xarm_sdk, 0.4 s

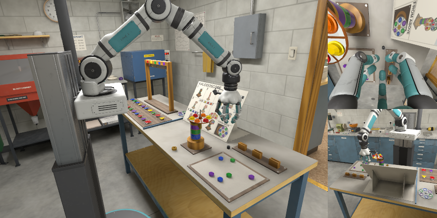R 644 -110 161, -1 1 -100, 78 -63 -1, 34, tips 0 -25 147, 23 -8 146, 15 20 147, -14 20 146, -23 -7 146. Base. Camera 121 -896 535, 23 92 -32, 96 -26 -6
arm.set_servo_cartesian([644.2, -110.2, 160.7, -179.5, 0.0, 51.1])
arm.set_gripper_position(180)
arm.move_thumb(0.0, -24.8, 146.6)
arm.move_index(23.4, -7.6, 146.5)
arm.move_middle(14.7, 20.1, 146.6)
arm.move_ring(-14.4, 20.0, 146.5)
arm.move_little(-23.3, -7.3, 146.3)
base.move(0.0, 0.0, 0.0)

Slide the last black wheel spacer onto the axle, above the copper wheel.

arm.set_servo_cartesian([650.1, -112.9, 81.6, -180.0, -0.2, 63.5])
arm.move_thumb(0.0, -24.6, 146.6)
arm.move_index(23.3, -7.3, 146.7)
arm.move_middle(14.3, 20.0, 146.7)
arm.move_ring(-14.3, 20.1, 146.5)
arm.move_little(-23.4, -7.2, 146.3)
